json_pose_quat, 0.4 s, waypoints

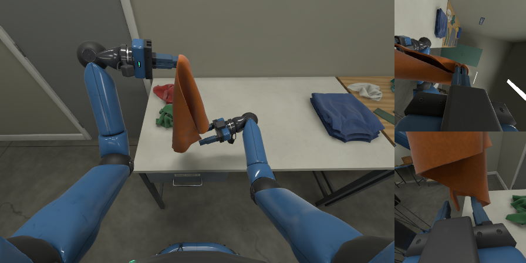R 558 -14 1038, -23 95 -21, 97 24 0, 50. L 587 58 1373, 18 -97 -18, 4 -17 98, 2. Base. Head 0 52. Camera 106 0 1654, 62 0 -79, 0 -100 0
{"right": {"position": [0.558, -0.014, 1.038], "rotation": [0.496, -0.481, -0.609, -0.388], "gripper": 0.050}, "left": {"position": [0.587, 0.058, 1.373], "rotation": [0.639, 0.764, 0.071, 0.056], "gripper": 0.002}, "base": [0.000, 0.000, 0.000], "head": [-0.002, 0.907]}

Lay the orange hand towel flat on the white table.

{"right": {"position": [0.557, -0.005, 1.036]}, "left": {"gripper": 0.000}}
